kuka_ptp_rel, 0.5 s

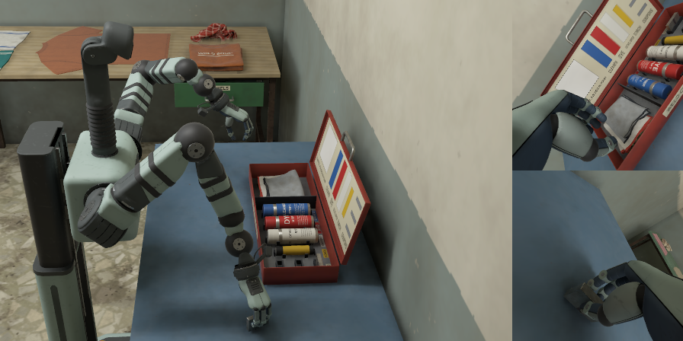R joints 138 -5 2 123 32 -2 67, 445 -307 29, -1 1 -100, 40 -92 -1, 6, tips 13 27 105, 24 45 105, 3 47 105, -10 48 102. L joints 161 74 55 129 74 -6 -44, 426 299 225, 9 -2 -100, -98 17 -9, 23, tips 13 -21 104, 18 -57 105, 3 -57 105, -11 -57 103. Torso joints 660. Base. Camera 316 -1406 1132, 8 85 -52, 100 -8 3

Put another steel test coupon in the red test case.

R: PTP_REL {A1 5.89, A2 0.07, A3 0.29, A4 1.12, A5 -0.11, A6 -4.00, A7 -2.51}
R: GRIP(0.0)
L: PTP_REL {A1 0.07, A2 0.12, A3 0.01, A4 0.05, A5 0.08, A6 -0.01, A7 -0.04}
